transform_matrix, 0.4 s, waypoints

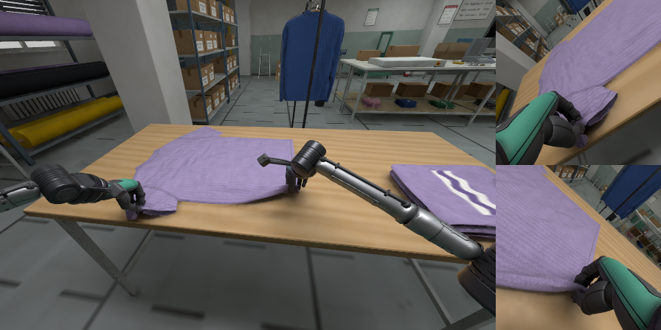R 642 -56 36, 2 0 -100, 100 -1 2, 1, tips 15 43 122, 21 58 125, 4 60 124, -13 56 122, -28 58 109. L 497 402 42, 2 0 -100, -100 1 -2, 0, tips 16 -47 121, 18 -59 125, 5 -56 125, -12 -52 122, -28 -54 109. Base. Head 8 24. Camera 178 13 452, 81 13 -57, 14 -99 -3
right matrix: 0.011 1.000 0.015 0.642 1.000 -0.011 -0.004 -0.056 -0.003 0.015 -1.000 0.036; gripper: 0.001; thumb: 0.015 0.043 0.122; index: 0.021 0.058 0.125; middle: 0.004 0.060 0.124; ring: -0.013 0.056 0.122; little: -0.028 0.058 0.109
left matrix: -0.008 -1.000 0.024 0.497 -1.000 0.008 0.004 0.402 -0.004 -0.024 -1.000 0.042; gripper: 0.000; thumb: 0.016 -0.047 0.121; index: 0.018 -0.059 0.125; middle: 0.005 -0.056 0.125; ring: -0.012 -0.052 0.122; little: -0.028 -0.054 0.109
base: 0.000 0.000 0.000
head: 0.139 0.418

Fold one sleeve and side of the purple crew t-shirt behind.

right matrix: 0.012 1.000 0.015 0.618 1.000 -0.012 -0.004 -0.057 -0.003 0.015 -1.000 0.035; gripper: 0.000; thumb: 0.016 0.054 0.118; index: 0.021 0.052 0.123; middle: 0.004 0.057 0.123; little: -0.027 0.058 0.109
left matrix: -0.007 -1.000 0.024 0.476 -1.000 0.007 0.004 0.402 -0.004 -0.024 -1.000 0.041; thumb: 0.020 -0.072 0.107; index: 0.019 -0.038 0.116; middle: 0.005 -0.047 0.120; ring: -0.012 -0.051 0.122
head: 0.137 0.418
